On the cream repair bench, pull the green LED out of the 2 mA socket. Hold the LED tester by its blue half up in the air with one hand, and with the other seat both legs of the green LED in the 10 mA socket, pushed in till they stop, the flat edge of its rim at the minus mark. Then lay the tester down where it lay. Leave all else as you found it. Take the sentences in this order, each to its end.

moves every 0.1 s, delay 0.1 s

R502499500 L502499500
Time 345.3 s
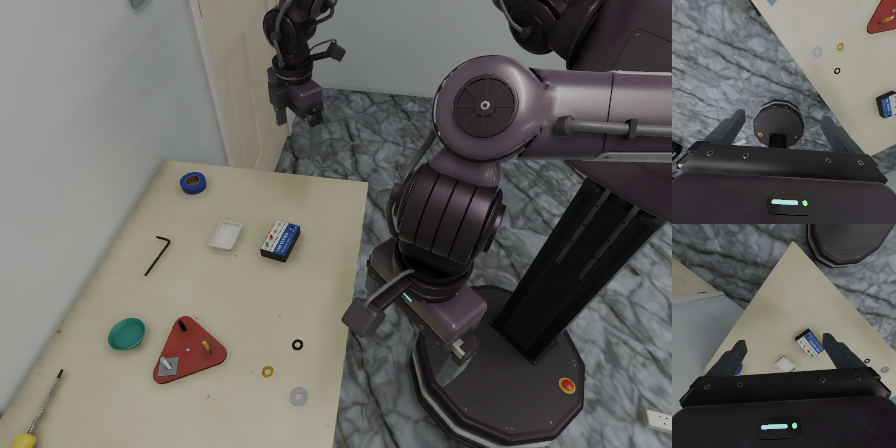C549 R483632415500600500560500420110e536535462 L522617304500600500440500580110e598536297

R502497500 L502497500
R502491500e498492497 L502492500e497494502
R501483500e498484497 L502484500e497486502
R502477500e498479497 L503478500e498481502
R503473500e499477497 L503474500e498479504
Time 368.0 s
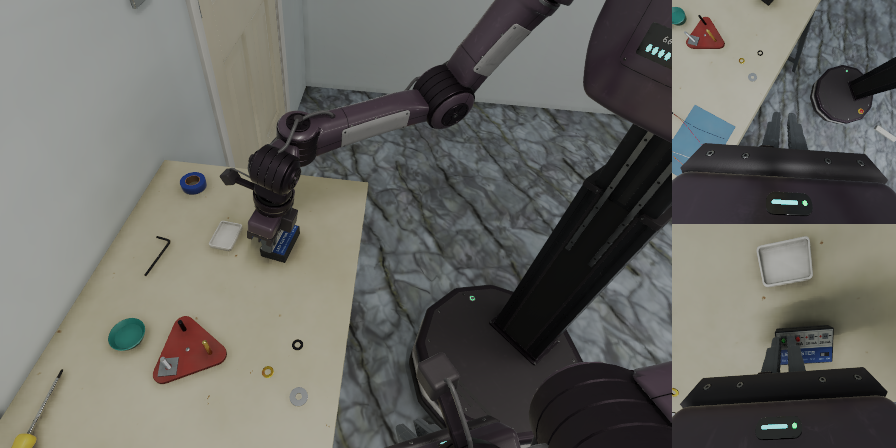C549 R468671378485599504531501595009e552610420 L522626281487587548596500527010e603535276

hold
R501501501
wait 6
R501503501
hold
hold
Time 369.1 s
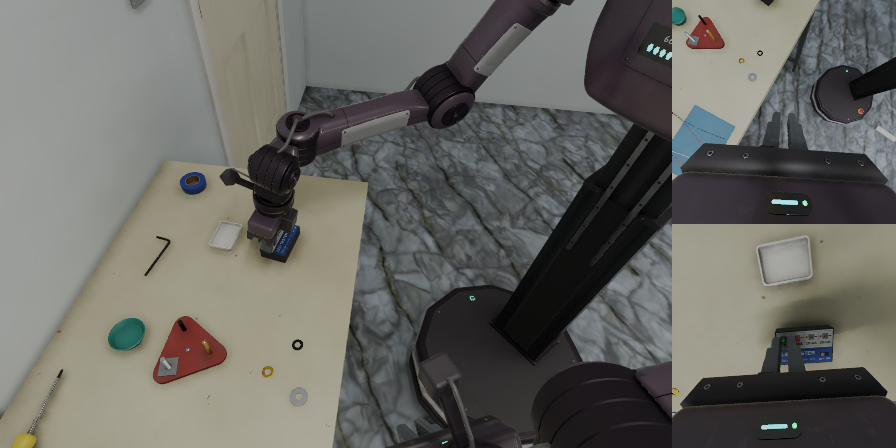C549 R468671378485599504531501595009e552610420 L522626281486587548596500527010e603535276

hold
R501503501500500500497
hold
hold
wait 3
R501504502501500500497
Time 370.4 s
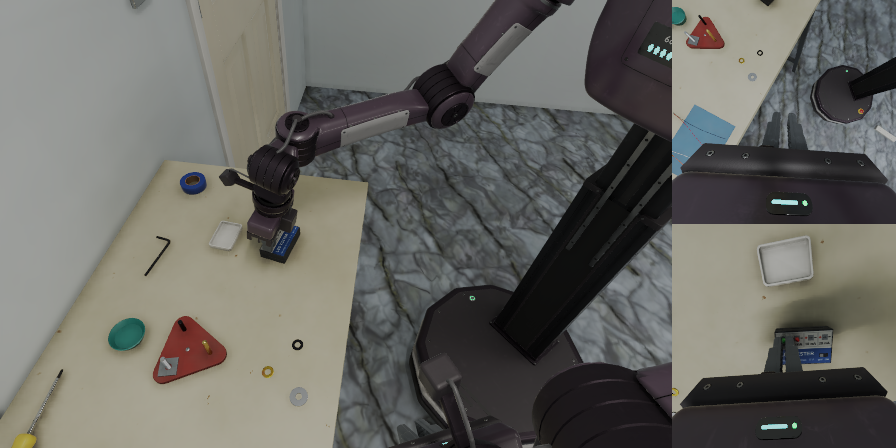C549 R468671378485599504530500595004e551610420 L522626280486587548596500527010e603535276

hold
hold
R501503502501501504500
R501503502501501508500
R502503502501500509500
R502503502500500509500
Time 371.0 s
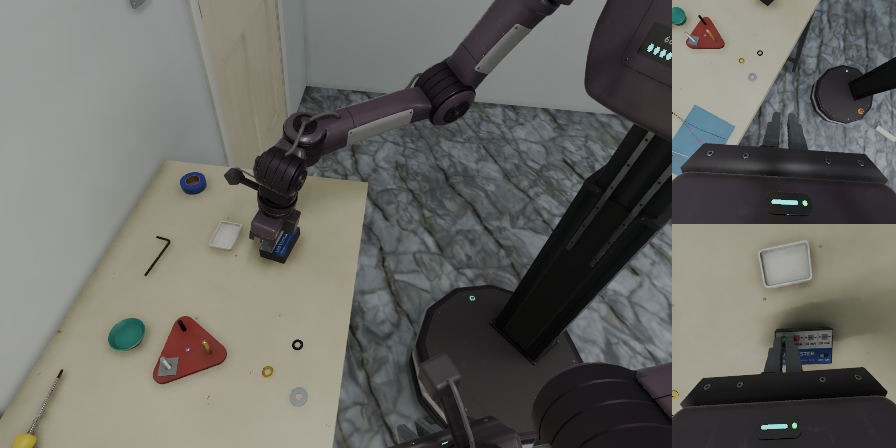C549 R468671378477597505531502595004e552611423 L522626280486587548596500527010e603535276

R502503502500500510500
R502503502501500510500
R502502502501500509500
R503502502501500508500
R503502501501500507500
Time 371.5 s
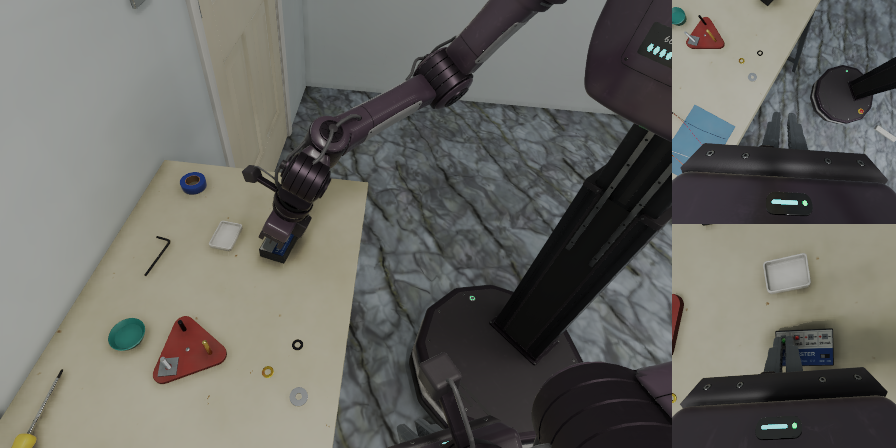C549 R468671378460592507530506595004e554610435 L522626280486587548596500527010e603535276

R503501501500500504500
R502499501
R502498501500499501500
R502497501
hold
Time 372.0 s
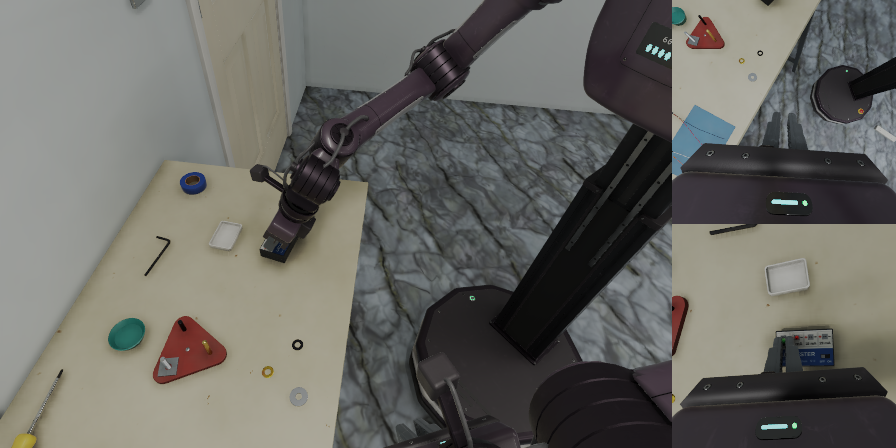C549 R468670378455589507529507595004e553608440 L522626281487587548596500527010e603535276

hold
hold
hold
hold
R501499500
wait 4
R501497499
hold
hold
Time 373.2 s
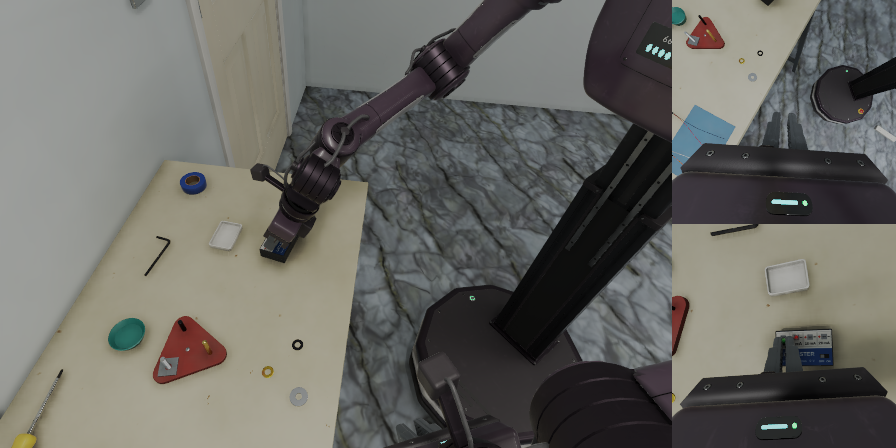C549 R468670378455589507529507595004e553608441 L522626281487587548596500527010e603535276

R502499500
hold
R501499500500501499500
R501497501500501495500
R500495501499500490500
R500492501499500484500
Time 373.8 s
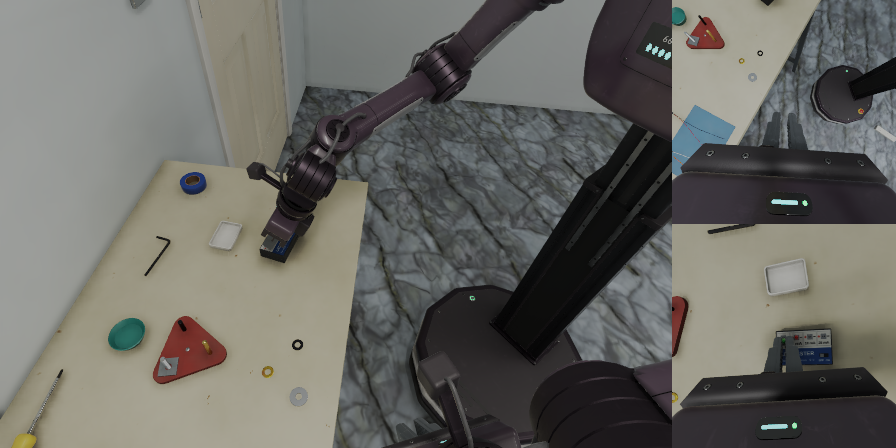C549 R468669379460591507530506595004e554609438 L522626281487587548596500527010e603535276

R501490502499500479500
R506492510499500483500
R511495521499500491500
R512497529500500497500
R511499530
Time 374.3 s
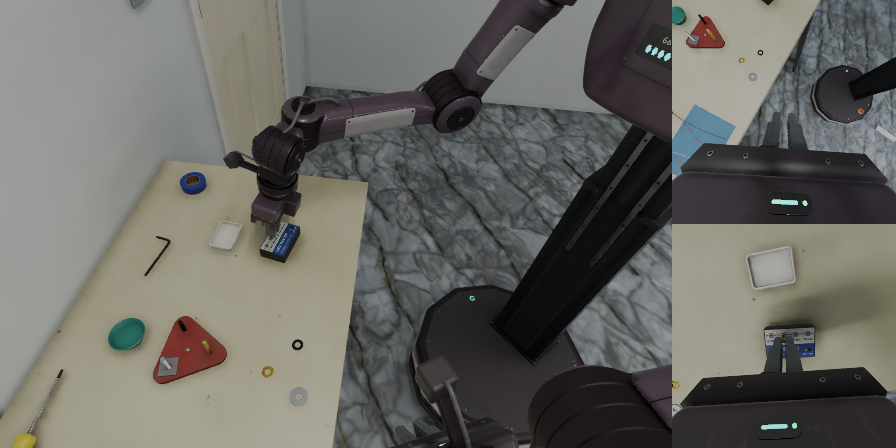C549 R470666385485599504531501595004e556612420 L521626280487587548596500527010e603535276

R508503521
R504507510
R502507503
R501505500
R501502500
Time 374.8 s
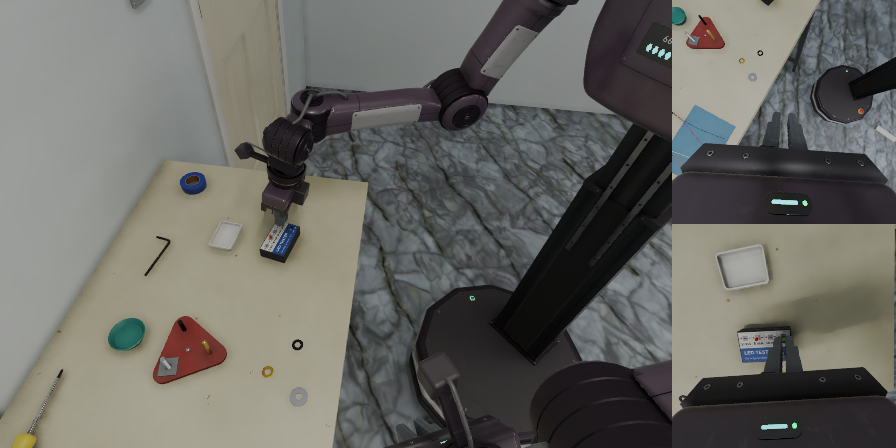C549 R473669393485599505531500595004e560614424 L522626281487587548596500527010e603535276

hold
hold
hold
hold
hold
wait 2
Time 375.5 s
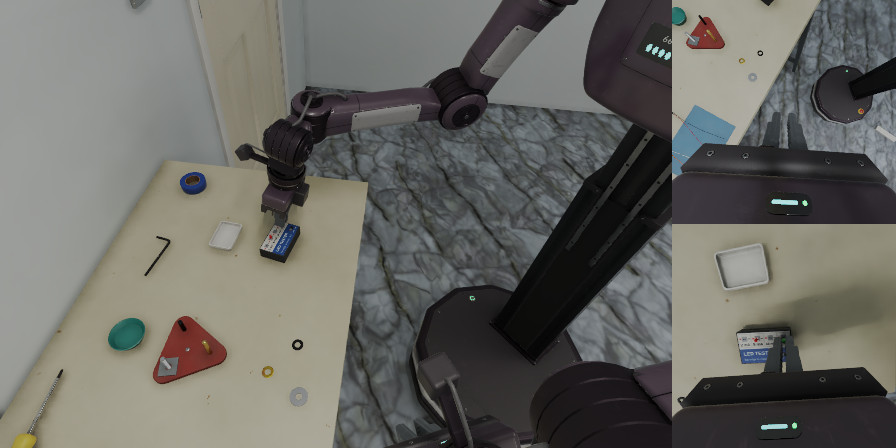C549 R473669393485599505531500595004e560614425 L522626281487587548596500527010e603535276

hold
R501499499
R501500499
R501501500
R501502500
R502503500
R502503500
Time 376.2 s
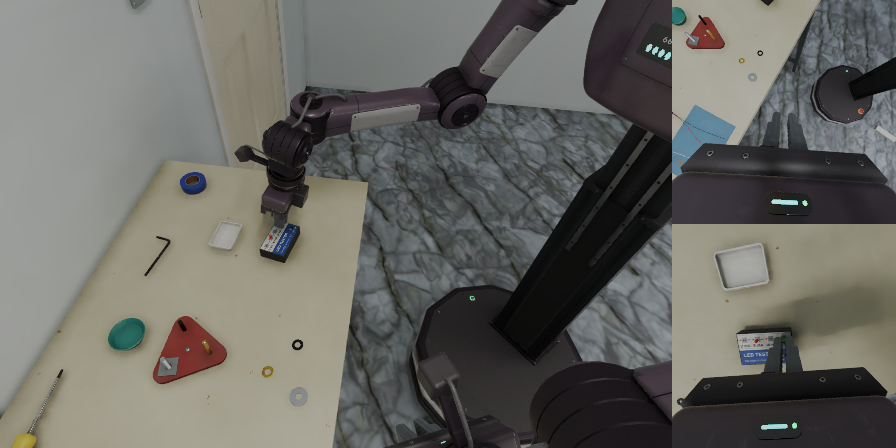C549 R473670392485599505531500595004e560614425 L522626281487587548596500527010e603535276

hold
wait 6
R501499500500500500510
R501499500500500500506
hold
hold
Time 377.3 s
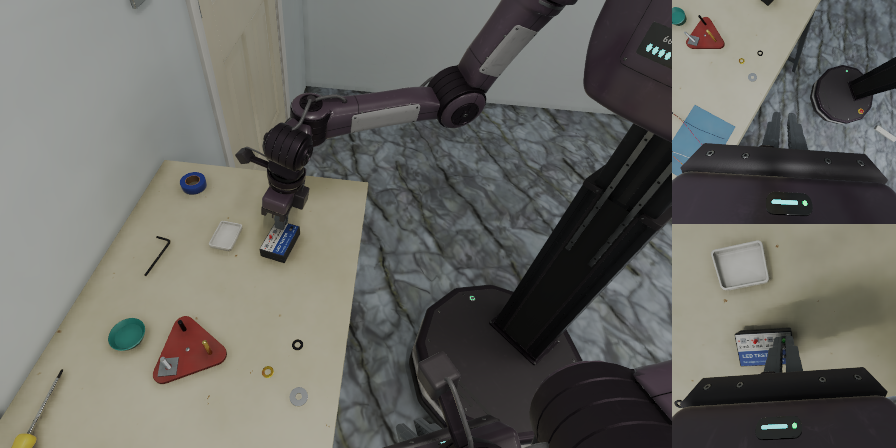C549 R473671392485599505531500595004e559614426 L522626281487587548596500527010e603535276

hold
hold
hold
hold
R502496500
R502491500
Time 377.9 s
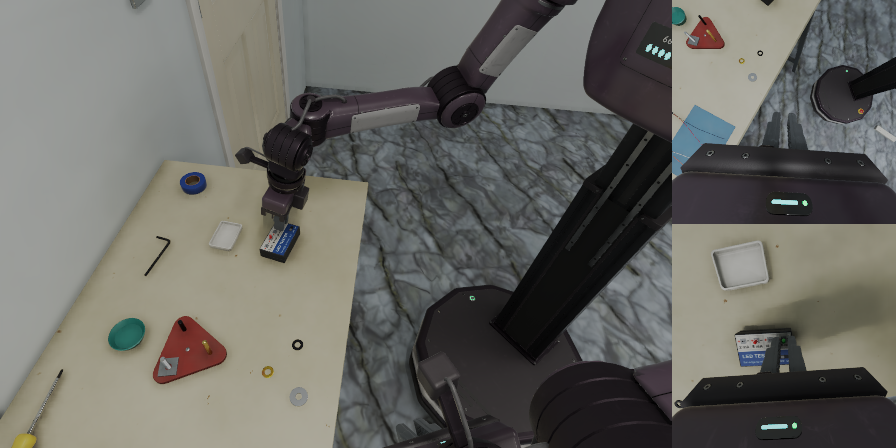C549 R473671393485599505531500595010e559614426 L522626281487587548596500527010e603535276

R501487499501500502540
R501485498502500505540
R501488497504500511540
R501493494506501518540e499493547
R502498492507501522540e488482558
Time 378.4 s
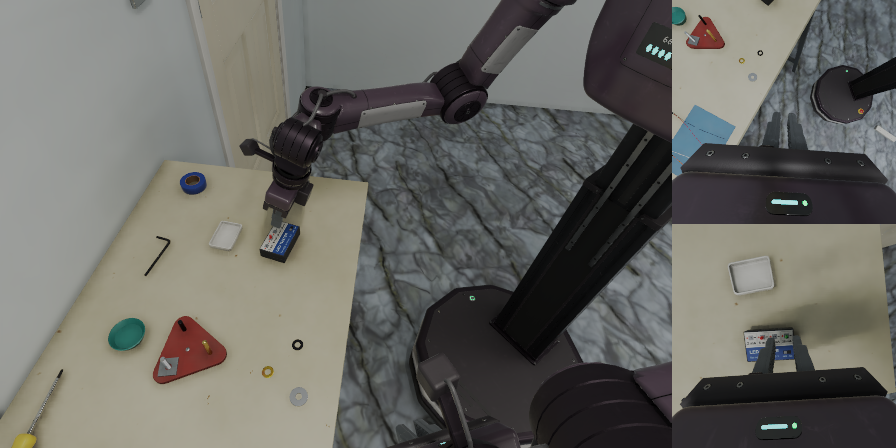C549 R472665391473596509531500595032e561614429 L522626280487587548596500527010e603535276

R504501492506500521540e476474550
R504501494506500518540e469470534
R503500494505500517540e465469519
R502500493505500517531e463470508
R503500494505500515500e465474497
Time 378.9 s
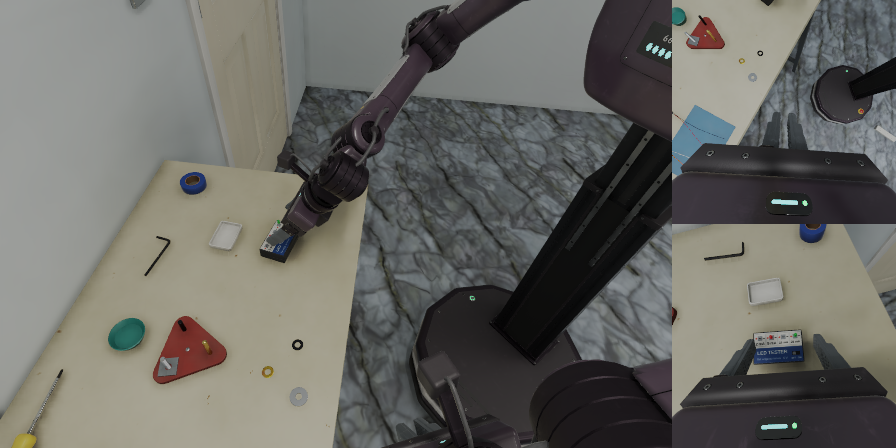C549 R473665387441578520532500595090e549600453 L522626281487587548596500527010e603535276

R504499495505500514500
R505499496505500514500
R505499496505500514500
R504499496505500513500
R503499496504500510500
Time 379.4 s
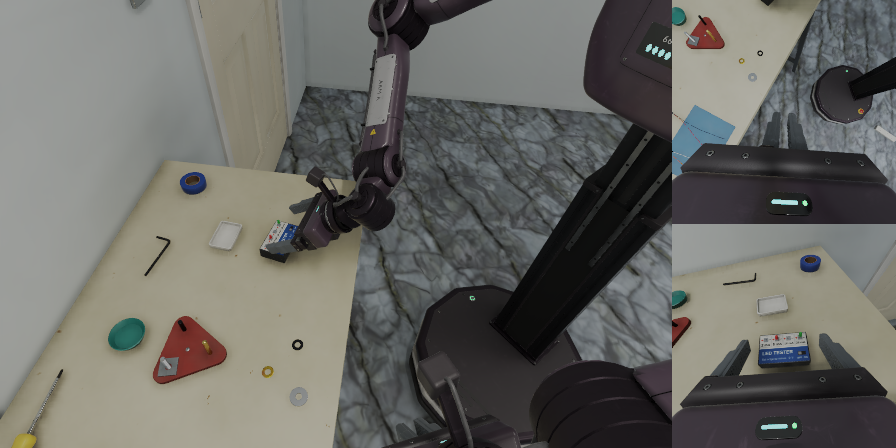C549 R474665385422557527533500594100e531587447 L522626281487587548596500527010e603535276

R503499498502500506500
hold
hold
hold
hold
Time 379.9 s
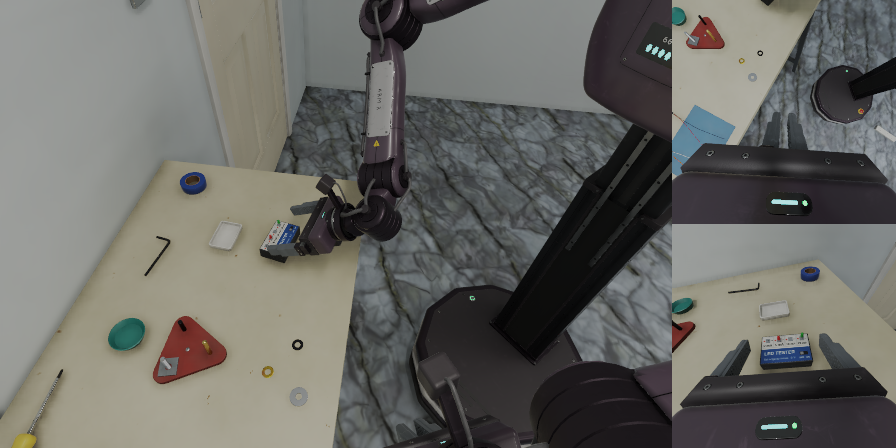C549 R475665384418550529533500594100e527584440 L522626281487587548596500527010e603535276

hold
hold
R501506500
R501513500
R502516500
R502515500500499500500
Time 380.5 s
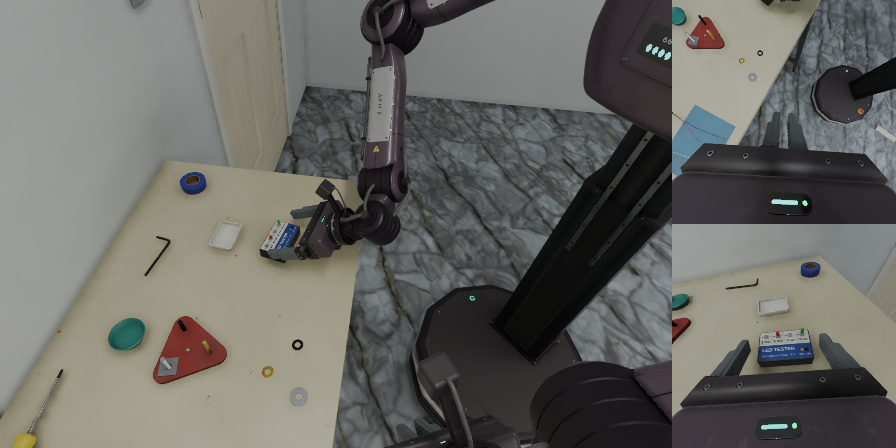C549 R474669384418550529533500594100e527586439 L522626281487587548596500527010e603535276

R502513500
R502511500
hold
R501501500
R501499500
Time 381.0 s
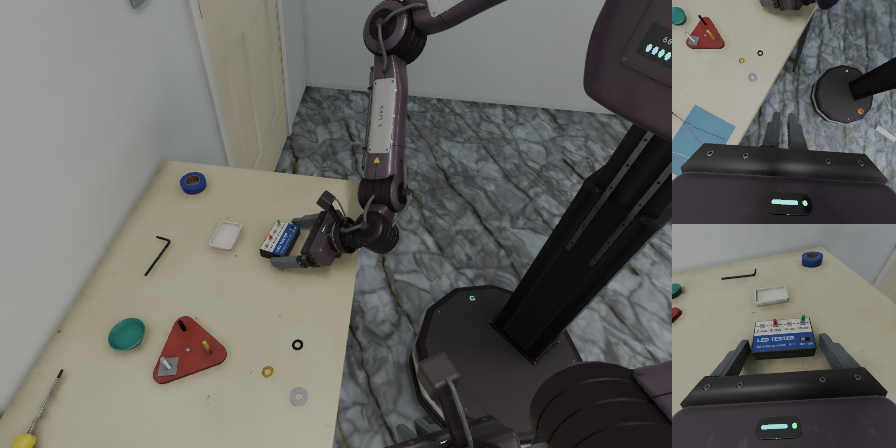C549 R475675384418550528533500595100e529589436 L522626281487587548596500527010e603535276

R501499500500500500460
R501498500500500500460
R501498500500500500460
R501499500500500500460
R501499500500500500460
R502499500500500500490
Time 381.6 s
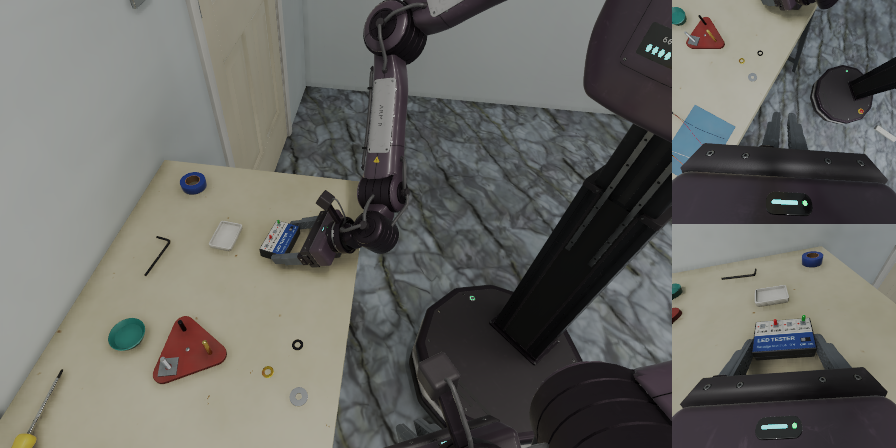C549 R475675384418550528533500594084e529589436 L522626281487587548596500527010e603535276

R502499500500500500490
R501499500500500500490
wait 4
R501491500
R502481499
R502466496500497500500
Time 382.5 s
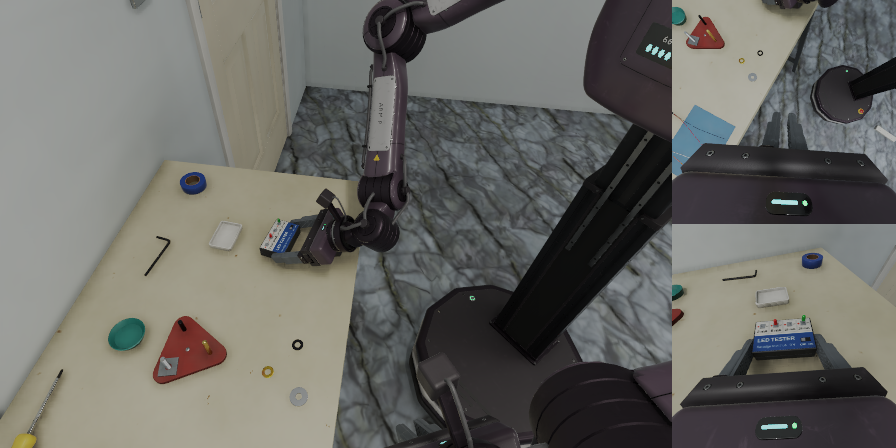C549 R475672384418550528533500595084e529588437 L522626281487587548596500527010e603535276

R505457490500492500500
R512463475500482501500
R519478461500472501500
R521488456500468501500e481468481
R523493455500467500500e485473478
